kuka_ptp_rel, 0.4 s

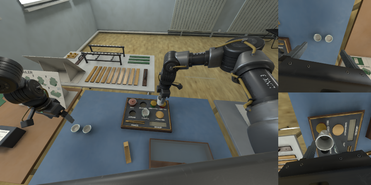R joints 95 26 -112 98 -70 2 76, 527 -210 141, 0 -1 -100, -100 8 0, 55. L joints 122 53 -131 131 -67 4 144, 399 359 223, 0 0 -100, 31 95 0, 110. Torso joints 800. Base. Camera 127 -9 692, 65 -7 -76, -11 -99 0

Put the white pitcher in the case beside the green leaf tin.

R: PTP_REL {A1 -3.35, A2 -13.25, A3 1.56, A4 -14.10, A5 -0.23, A6 2.26, A7 5.19}
R: GRIP(49.2)
L: PTP_REL {A1 -0.73, A2 -0.14, A3 -0.13, A4 -0.10, A5 0.36, A6 -0.72, A7 0.01}
SET_torso({t1 4.7})
